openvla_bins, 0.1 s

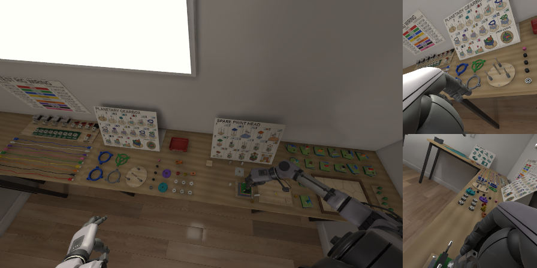R 278 287 815, -21 65 73, -97 -22 -9, 4, tips 15 36 124, 21 57 125, 5 54 125, -12 43 55, -28 40 51. L -380 394 567, 0 53 85, 47 75 -47, 96, tips 15 12 123, 26 -105 124, 5 -106 125, -16 -106 122, -40 -102 103. Base. Head -28 58. Camera 961, 0 -53 -85

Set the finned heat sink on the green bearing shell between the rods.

128 129 129 126 129 133 0 128 128 128 128 128 128 128 128 128 128 128 128 128 128 128 128 128 128 128 128 128 255 128 128 128 128 128 128 128 128 128 128 128 128 128 128 128 128 128 128 128 128
